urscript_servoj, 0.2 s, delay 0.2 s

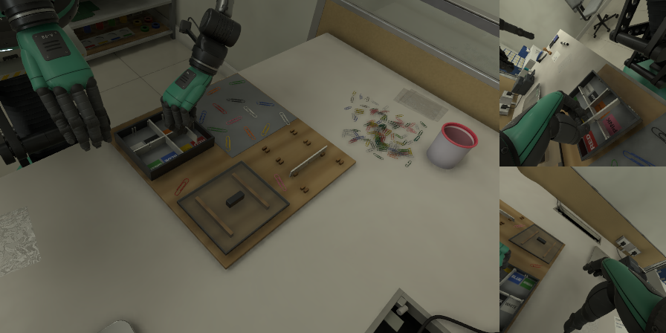R joints 115 28 -85 125 -112 97 -86, 430 9 207, 0 0 -100, 100 0 0, 96, tips 15 -12 123, 21 106 124, 4 106 125, -13 107 122, -28 104 102. L joints -20 109 16 127 121 -40 -65, 402 210 60, 13 6 -99, -1 100 6, 0, tips 15 -40 124, 21 -54 124, 4 -54 122, -10 -40 66, -21 -39 60. Torso joints 162. Camera 892 -104 609, -43 49 -75, 64 76 13
servoj([2.0070, 0.4950, -1.4774, 2.1842, -1.9598, 1.6912, -1.4942]) # right
rq_move(0) # right
set_thumb([0.015, -0.012, 0.123]) # right
set_index([0.021, 0.106, 0.124]) # right
set_middle([0.004, 0.106, 0.125]) # right
set_ring([-0.013, 0.107, 0.122]) # right
set_little([-0.028, 0.104, 0.102]) # right
servoj([-0.3405, 1.9056, 0.2845, 2.2238, 2.1186, -0.6995, -1.1398]) # left
rq_move(255) # left
set_thumb([0.015, -0.040, 0.124]) # left
set_index([0.021, -0.054, 0.124]) # left
set_middle([0.004, -0.054, 0.122]) # left
set_ring([-0.010, -0.040, 0.066]) # left
set_little([-0.021, -0.039, 0.060]) # left
set_torso([0.162])

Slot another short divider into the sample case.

servoj([-0.3453, 1.9034, 0.2818, 2.2235, 2.1148, -0.6954, -1.1422]) # left
set_thumb([0.017, -0.047, 0.121]) # left
set_index([0.021, -0.051, 0.122]) # left
set_middle([0.004, -0.051, 0.121]) # left
set_ring([-0.010, -0.040, 0.067]) # left
